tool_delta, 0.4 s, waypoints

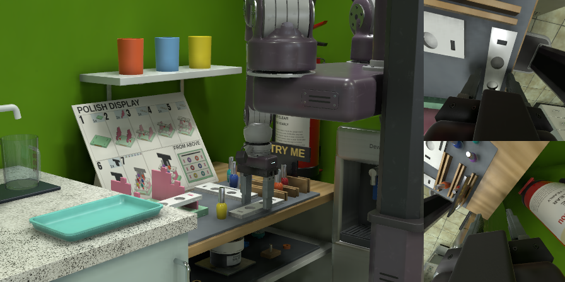R 245 274 1889, 0 100 0, -7 0 100, 53. L 116 462 1574, 0 100 0, 75 0 -66, 57. Base. Camera 493, 0 19 98, 100 0 0

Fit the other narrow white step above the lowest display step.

R500500500 L500501508500500500500 B500500500
